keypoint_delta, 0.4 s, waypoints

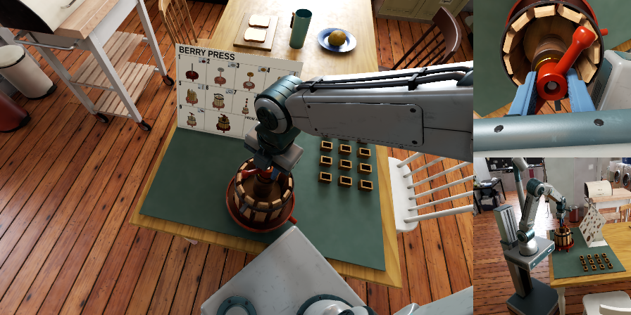R 73 492 243, 1 100 0, 78 0 -63, 32. Base. Head 52 61. Camera 763, 0 87 49, 100 0 0

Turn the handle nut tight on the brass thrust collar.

R491500524522500477478501526 B500500500
